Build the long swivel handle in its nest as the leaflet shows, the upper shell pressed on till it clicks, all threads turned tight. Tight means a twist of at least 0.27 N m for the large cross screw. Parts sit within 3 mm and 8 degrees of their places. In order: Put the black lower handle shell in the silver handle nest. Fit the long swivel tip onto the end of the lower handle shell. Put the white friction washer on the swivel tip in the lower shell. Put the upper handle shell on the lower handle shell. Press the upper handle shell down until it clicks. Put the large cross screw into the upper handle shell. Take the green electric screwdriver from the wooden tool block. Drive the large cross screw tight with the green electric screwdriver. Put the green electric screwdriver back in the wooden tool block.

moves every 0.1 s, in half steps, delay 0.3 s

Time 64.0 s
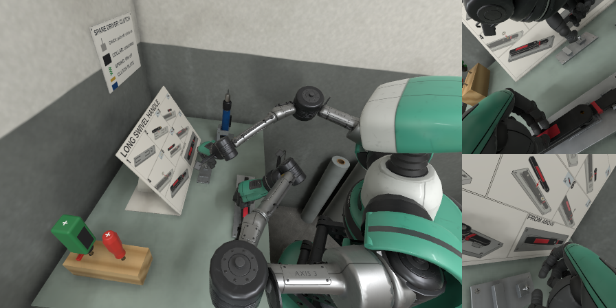C542 R489658406506598521435488575008t517530606i518564607m506543575r490540566l478539560e575588418 L527656358499600500600501492005t516463624i524443625m506444625r490460566l478461559e511600281

L502492500498500500500t499501501
L502486500
L500488500t499500500
L500494498t500499499
hold
hold
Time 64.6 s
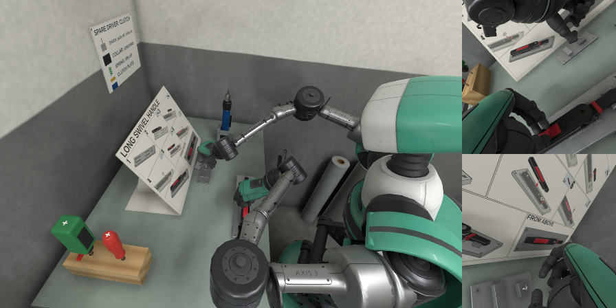C542 R489658406506598521435488575008t517530606i518564607m506543574r490540566l478539560e575588418 L527655358499600500600500492005t515464625i524443625m506444625r490460566l478461559e511600281

R500516502492500501500 L500492500e500486500
R498530502486500501500 L500484500e500476500
R500530502 L502482502e500474502
R500524500 L502484502e502478504
R500516500 L500490500
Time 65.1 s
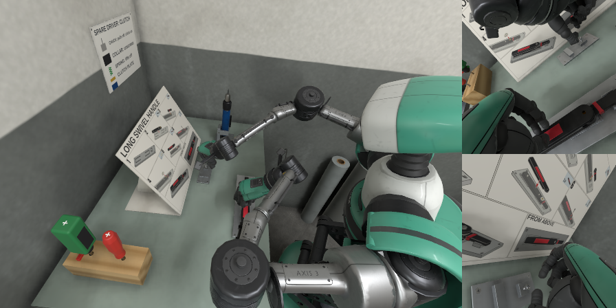C542 R489659406505598519435489575008t517530606i518564607m506543574r490540566l478539560e575589418 L527654358499600500600501492004t515463624i524443625m506444625r490460566l478461559e511598281

R500510498 L500496498
hold
R500502500
hold
hold
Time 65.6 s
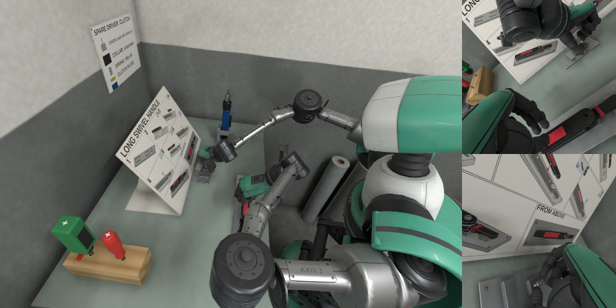C542 R489665405505599515435492576008t517530606i518564607m506543575r490540566l478539560e575592419 L527650358499600500600501492004t515463624i524443625m506444625r490460566l478461559e511594281

R502498502t500502500i500498500
Rt500505500i500495500
hold
R500498500i500495500
Ri500495500
Rt500501500i500495500
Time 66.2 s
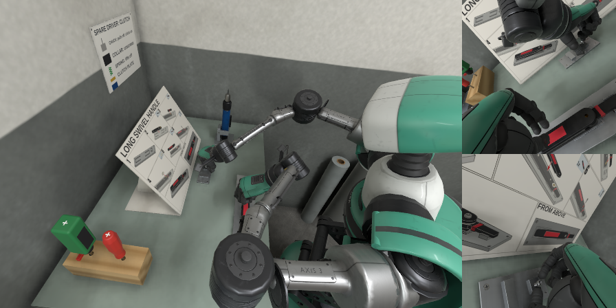C542 R489665406505599515435492576005t517532606i518562608m506543574r490540566l478539560e575592419 L527650358499600500600501492004t515463624i524443625m506444625r490460566l478461559e511594281

Rt500498500i500499500
Rt500500499i500499499m500500498r500500498l500500498
Rm500500497r500500497
Rt501503499i501498499m500500497r500500497l501500497
Rm500500497r500501498
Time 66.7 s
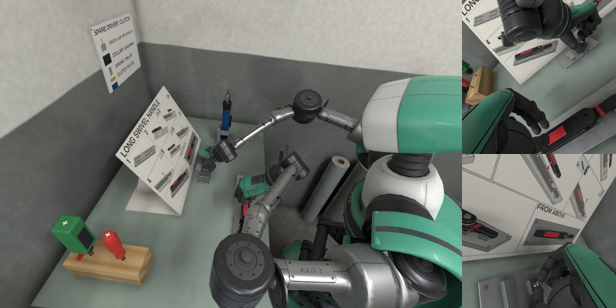C542 R489665406505599515435492576000t517534607i518556608m506543574r490540566l478539560e575592419 L527650358499600500600501492004t515463624i524443625m506444625r490460566l478461559e511594281

Ri500498499m500500497r500501498l500501498
L498496500t500504500i500497500m500496500
L488484495t500509500i500491500m500491500
Rm500500499r500500499 L475468488t500514500i500486500m500486500
R500494500l501500499 L456454478t500517500i500484500m500484500
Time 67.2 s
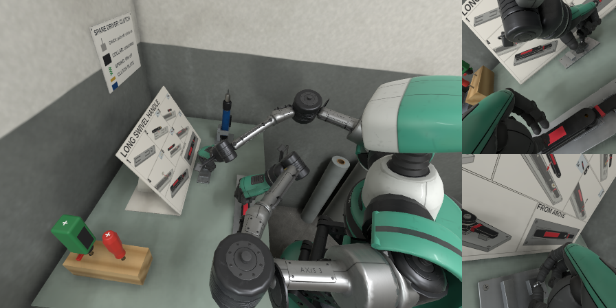C542 R489665406505599515435492576000t518535606i519556608m507544570r490541562l479540556e575592419 L527650358499600500600501492004t515463624i524443625m506444625r490460566l478461559e511594281

R500488500 L437446470t500518500i499483500m500483500
R500484498 L421440462500502500500i499487500m500488500
R502484498 L412434457i500493500m500493500e521482422
R511476493 L408432455e525480430
R524470484 L408434455500502500500t500501500
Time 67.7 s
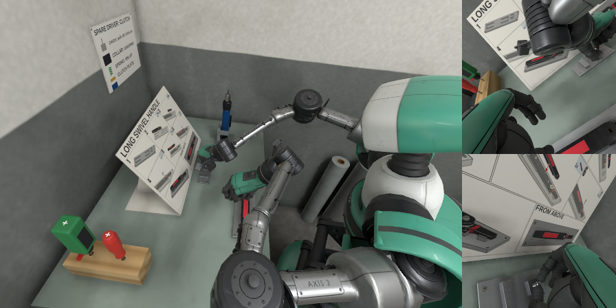C542 R489664406505599515435492576000t518535606i519556608m507544568r490541561l479540555e575592419 L518642354499600499600501492044t515483624i524424625m506423625r490460566l478461559e513591272

R545470468 L410432455
R567482450e518474520 L410434455
R582482437e517470516 L408434455502502502500
R593482430e515472511 L408434455
R599482427e511476507 L408432455
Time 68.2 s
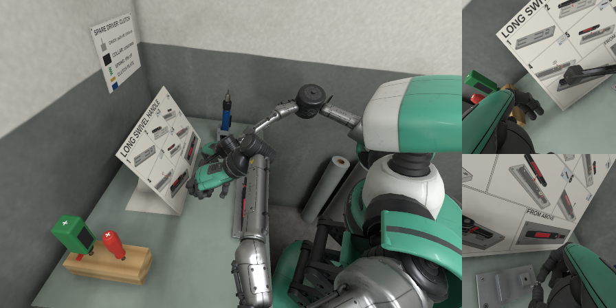C542 R494658402505599515435492576000t518535606i519556608m507544568r490541561l479540555e577587422 L493624342500600499599500490058t515489624i524417625m506417625r490460566l478461559e519587254

R597482429e506480501 L408434455500502500500
R588490436500500498500e500488496 L406442455
R573494447e495494489 L402446455
R550510463e491500487 L398460452
R526524480e491508491 L394472452500502502500
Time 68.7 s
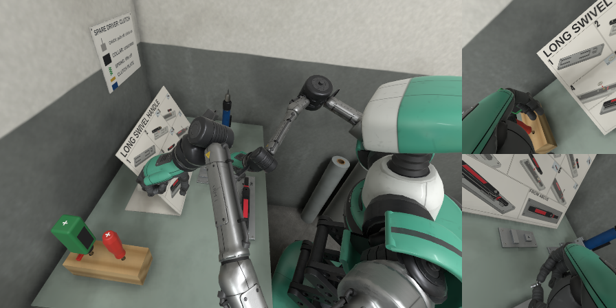C542 R519653385504599515435491575000t518535606i519556608m507544568r490541561l479540555e581581424 L468607330501600500599499489058t515490624i524417625m506417625r490460566l478461559e521585251

R509520493e493510493 L392486452
Re498506500 L394496452
L408504457500500504500
L425512467
L454522480
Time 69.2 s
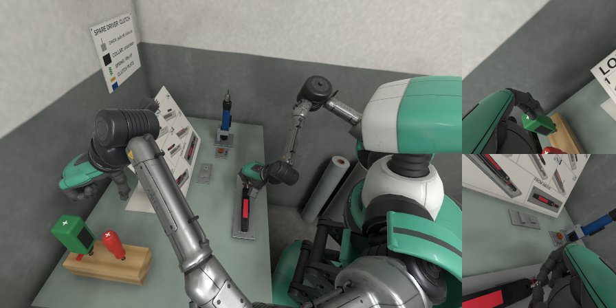C542 R530655376505599515435491575000t518535606i519556608m507544568r490541561l479540555e579581422 L440597317501600500599499487058t515490624i524417625m506417625r490460566l478461559e519582257

L477528492
L492520499
hold
hold
R502500500
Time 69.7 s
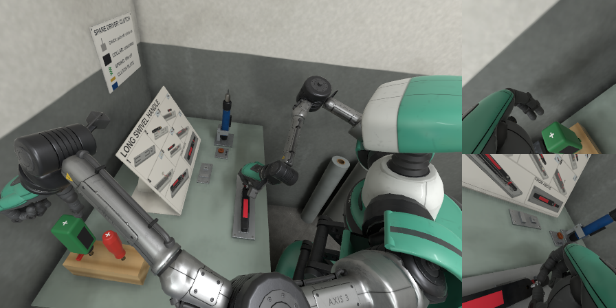C542 R530655376505599515435492575000t518535606i519556608m507544568r490541561l479540555e579581422 L423602309500600500599500487058t515489624i524417625m506417625r490460566l478461559e516583265

hold
R498504496500498500500
R497506490
R499506492
hold
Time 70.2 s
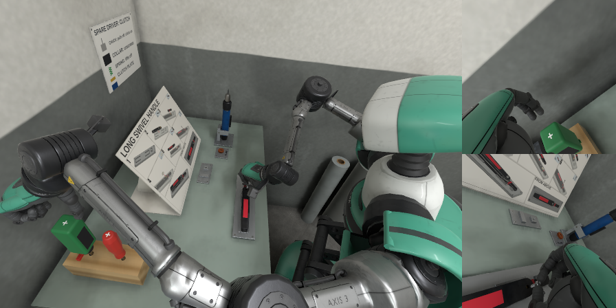C542 R530656376505599515435492575000t518535606i519556608m507544568r490541561l479540555e579581422 L423602309500600500599500487058t515489624i524417625m506417625r490460566l478461559e516583264

hold
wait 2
R502500502
R502500504
R502502504
R500502504
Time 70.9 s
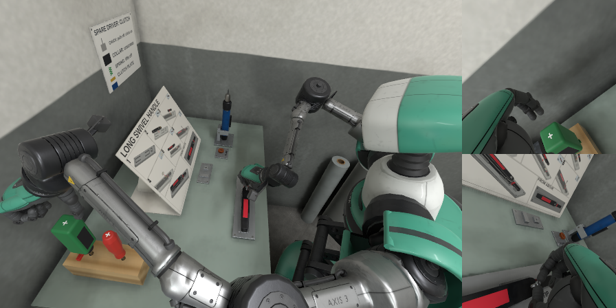C542 R530657375505599515434492575000t518535606i519556608m507544568r490541561l479540555e578582421 L423602309500600500599500487058t515489624i524417625m506417625r490460566l478461559e516583264

R500504504
R502504504
R502504504
R502504504
R502504504
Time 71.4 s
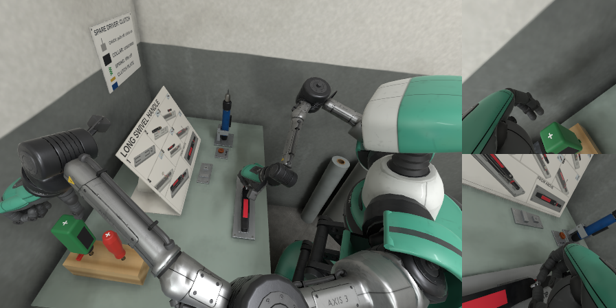C542 R530657376505599515434492575000t518535606i519556608m507544568r490541561l479540555e579582422 L423602309500600500599500487058t515489624i524417625m506417625r490460566l478461559e516583264

R500504502
R500502500
R500502498
R500502496
R500502496
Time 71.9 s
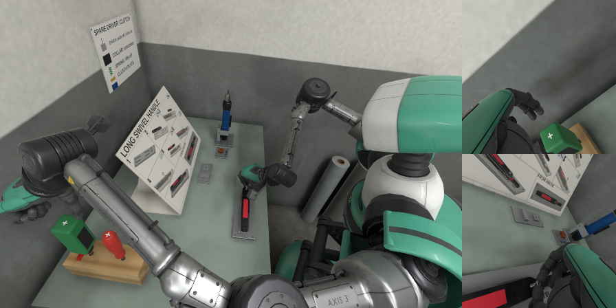C542 R530659377505599515434492575000t518535606i519556608m507544568r490541561l479540555e579583423 L423602309500600500599500487058t515489624i524417625m506417625r490460566l478461559e516583264

R500504496
R500506498
R500506498
hold
hold
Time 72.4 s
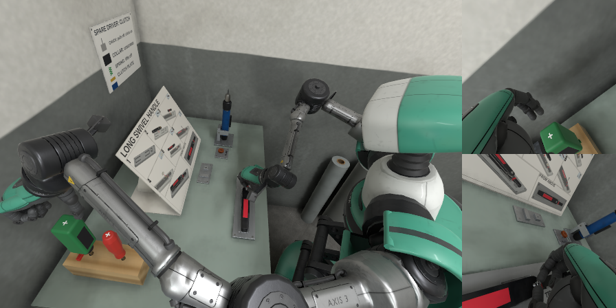C542 R530660376505599515434492575000t518535606i519556608m507544568r490541561l479540555e578583422 L423602309500600500599500487058t515489624i524417625m506417625r490460566l478461559e516583264

R500500500
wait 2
Rt500501500 L496526498500498498500
Rt500501500i500499500 L494554497500496498500
Rt500499500i500501500 L494568497e502520482
R500498500t500498500i500502500 L498564500
R502490500t500497501i499503500 L502550500
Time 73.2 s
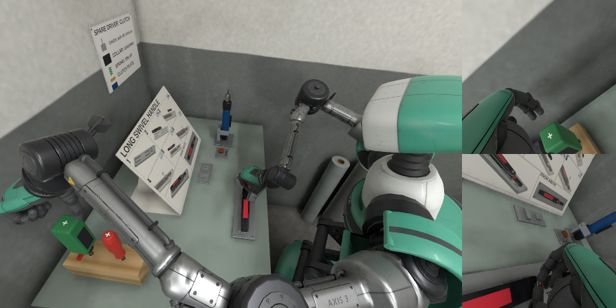C542 R530660376505599515434492575000t518535606i519556608m507544568r490541561l479540555e578584422 L423604309500600500599500487058t515489624i524417625m506417625r490460566l478461559e516583264

R502480500t500497500i499503500 L502536500
R500466500t500497500i499506500m500500502r500500502l500500502 L500518500
R500460500m500499503r500499503l500499502
R502472500m500500505r500499504l500499503
R502490500498500500500r500500502
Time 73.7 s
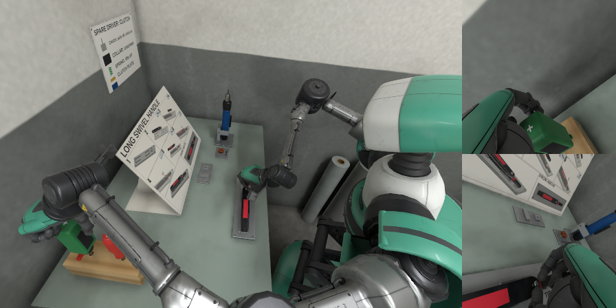C542 R530658376505599515434492575004t517532607i518559608m507544568r490541561l479540555e579583422 L422619309501600500599499489058t515489624i524417625m506417625r490460566l478461559e516589260

Rr500500502l500500502
hold
Lt500496500i500503500m500503500
Lt500494500i500505500m500505500
Rr500500501 Li500505500m500505500
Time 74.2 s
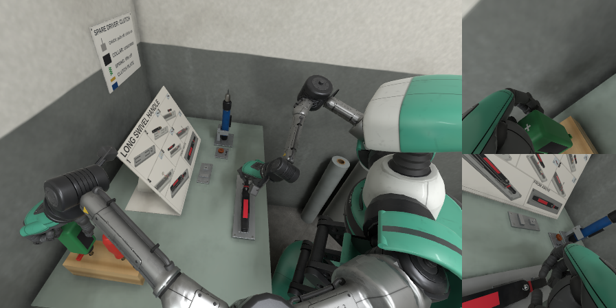C542 R530653376505599514434492575008t517530606i518564608m507543573r490540565l478539559e580581423 L422620309501600500599499489058t515489624i524417625m506417625r490460566l478461559e516589260

Rm500500501 Lt500496500i500505500m500505500
Lt500496500i500505500m500505500
Li500505500m500505500
Lt500497500i500505500m500505500
Lt500496500i499500500m500505500
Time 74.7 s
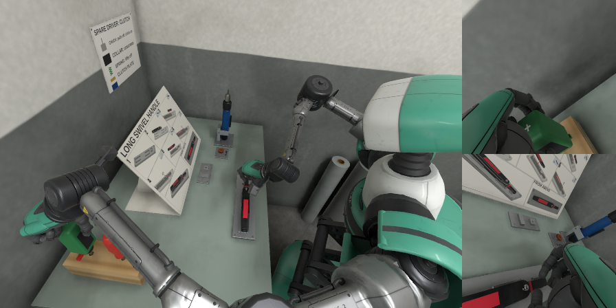C542 R530653376505599514434492575008t517530606i518564608m507543574r490540566l478539559e580581423 L422620309501600500599499489045t515483624i524423625m506423625r490460566l478461559e516589260

Lt500494499i499502499m500502499
Lt501482496i499508498m500507497r500499498l501500498
Lt502472492i499514497m499513495r500500497
Lt502470491i499515497m499515495r500500497l501500497
Lt502470491i499516496m499516495r500500497
Lr500500497l501500497
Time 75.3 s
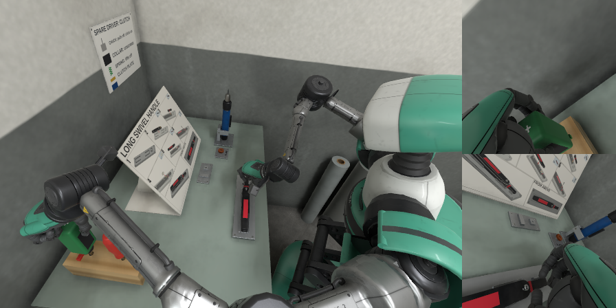C542 R530653376505599514434492575008t517530606i518564608m507543574r490540566l478539559e580581423 L422620309501600500599499488037t515479624i523427625m506427625r490460565l479461558e516589260

Lt503470491r500500497
Lm500515495r500500497l500500498
Lr500500497l500500498
hold
hold
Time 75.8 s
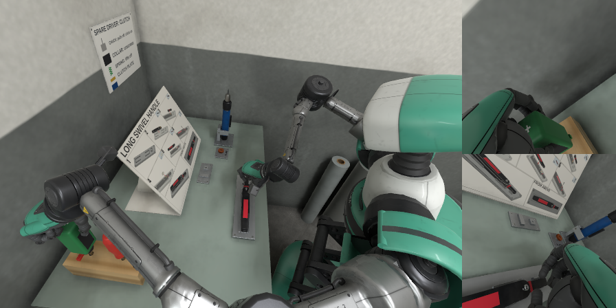C542 R530653376505599514434492575008t517530606i518564608m507543574r490540566l478539559e580581423 L422620309501600500599499489036t515479624i524428625m506428625r490460561l480461555e516589260

Lr499499499l500499499
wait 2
R499490488500502502500t500505500i501495500 L502484500i498515497r500499499l500499499
R499482472498504502500e490492483 L502468500
R497486451494508503500i501495500e479494466 L502444500
R494496431491510505500i500496500 L502424498i498515496r500498499l500499499
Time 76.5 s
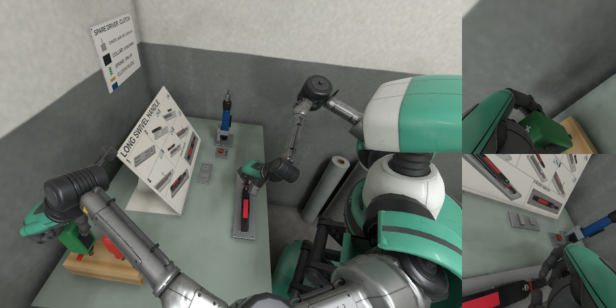C542 R530653376505599514434492575008t517531606i518564608m507543574r490540566l478539559e580581423 L422620309501600500599499489036t515479624i524428625m507428625r490459557l479460552e516589260

R494500413487514505500t500501500 L502412498
R493504405485516505500t500501500e462536438 L504414502
R494508411487514505500t500499500i500498499e465556442 L513434513500502500500
R495512427489510505500t500500499i500498498m500500497r500501498l501500499e472566453 L524458526500504500500
R498522458494506503500t500499500i500500499m499500500r499500500l500500501e485550470 L540476546500506500500e505490494
